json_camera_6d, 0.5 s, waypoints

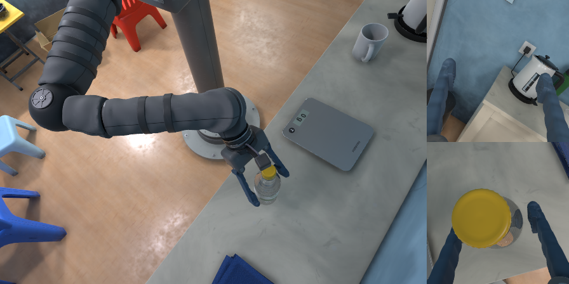R 137 108 634, 49 69 53, -73 65 -18, 90. L 480 -867 890, 91 35 -24, -42 67 -61, 124. Camera 739, -15 -42 -89
{"right": {"position": [0.137, 0.108, 0.634], "rotation": [0.474, 0.302, -0.827, -0.734, 0.654, -0.182], "gripper": 0.090}, "left": {"position": [0.480, -0.867, 0.890], "rotation": [0.055, -0.656, -0.752, -0.418, 0.669, -0.614], "gripper": 0.124}}

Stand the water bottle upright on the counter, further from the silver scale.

{"right": {"position": [0.123, 0.088, 0.619], "rotation": [0.474, 0.303, -0.827, -0.734, 0.654, -0.181], "gripper": 0.124}, "left": {"position": [0.480, -0.867, 0.890], "rotation": [0.055, -0.656, -0.753, -0.418, 0.669, -0.614], "gripper": 0.124}}
